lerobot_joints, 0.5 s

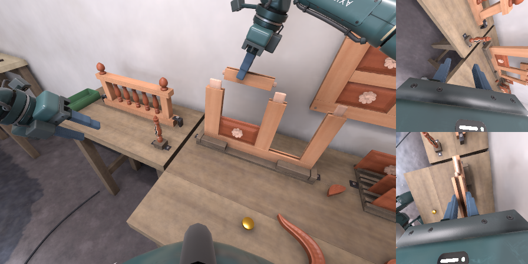R joints 104 26 -83 66 -77 93 -22, 577 -123 302, 11 24 -96, 90 -43 -1, 19. L joints 25 50 3 119 -103 96 47, 448 288 205, 43 -43 -79, 12 -84 53, 51. Torso joints 346. Base. Head 0 42. Camera 113 0 501, 74 0 -67, 0 -100 0
{"right_j1.pos": 104.1, "right_j2.pos": 26.3, "right_j3.pos": -83.2, "right_j4.pos": 66.0, "right_j5.pos": -77.0, "right_j6.pos": 92.9, "right_j7.pos": -21.8, "right_grip.pos": 17, "left_j1.pos": 24.8, "left_j2.pos": 50.2, "left_j3.pos": 3.0, "left_j4.pos": 119.4, "left_j5.pos": -102.8, "left_j6.pos": 96.4, "left_j7.pos": 47.3, "left_grip.pos": 47, "t1.pos": 346.3, "forward.pos": 0.0, "left.pos": 0.0, "turn_left.pos": 0.0, "pan.pos": 0.0, "tilt.pos": 42.0}

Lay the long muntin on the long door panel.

{"right_j1.pos": 102.4, "right_j2.pos": 27.7, "right_j3.pos": -83.6, "right_j4.pos": 68.6, "right_j5.pos": -78.0, "right_j6.pos": 90.8, "right_j7.pos": -21.2, "right_grip.pos": 0, "left_j1.pos": 24.8, "left_j2.pos": 50.2, "left_j3.pos": 3.0, "left_j4.pos": 119.4, "left_j5.pos": -102.8, "left_j6.pos": 96.4, "left_j7.pos": 47.3, "left_grip.pos": 47, "t1.pos": 346.3, "forward.pos": -0.2, "left.pos": -0.1, "turn_left.pos": 0.0, "pan.pos": 0.0, "tilt.pos": 41.9}
